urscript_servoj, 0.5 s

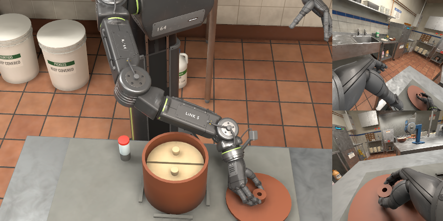R joints 73 16 -99 66 15 -53 154, 717 -50 45, 58 48 -66, 65 -76 0, 32, tips 13 17 104, 20 61 105, 5 62 105, -8 34 54, -18 33 49. L joints 92 80 -65 134 67 -66 115, 486 230 366, 45 -65 -61, -81 -59 3, 81, tips 13 10 103, 18 -89 104, 3 -89 105, -11 -90 102, -24 -88 86. Torso joints 770. Base. Camera 1298 -608 1140, -64 31 -70, 44 90 -1
servoj([1.2658, 0.2840, -1.7351, 1.1553, 0.2579, -0.9246, 2.6888]) # right
rq_move(153) # right
set_thumb([0.013, 0.017, 0.104]) # right
set_index([0.020, 0.061, 0.105]) # right
set_middle([0.005, 0.062, 0.105]) # right
set_ring([-0.008, 0.034, 0.054]) # right
set_little([-0.018, 0.033, 0.049]) # right
servoj([1.5987, 1.3911, -1.1295, 2.3361, 1.1644, -1.1567, 2.0062]) # left
rq_move(0) # left
set_thumb([0.013, 0.010, 0.103]) # left
set_index([0.018, -0.089, 0.104]) # left
set_middle([0.003, -0.089, 0.105]) # left
set_ring([-0.011, -0.090, 0.102]) # left
set_little([-0.024, -0.088, 0.086]) # left
set_torso([0.770])
set_base([0.000, 0.000, 0.0000])

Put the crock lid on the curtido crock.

servoj([1.3002, 0.3128, -1.7156, 1.2212, 0.2919, -0.9660, 2.6556]) # right
rq_move(202) # right
set_thumb([0.014, 0.036, 0.100]) # right
set_index([0.019, 0.050, 0.103]) # right
set_middle([0.004, 0.051, 0.102]) # right
set_ring([-0.008, 0.034, 0.050]) # right
set_little([-0.017, 0.033, 0.045]) # right
servoj([1.6001, 1.3941, -1.1281, 2.3404, 1.1659, -1.1575, 2.0077]) # left
set_base([0.000, 0.000, 0.0004])
